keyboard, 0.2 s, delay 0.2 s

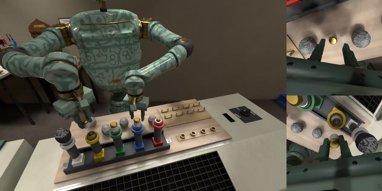R -227 343 327, 0 100 2, -52 1 -85, 24. L -46 462 464, 0 100 -1, -96 0 28, 45. Base. Camera 523, -2 58 82, 100 4 0

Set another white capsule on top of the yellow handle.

R> d4 f6 s4 x24 L> f2
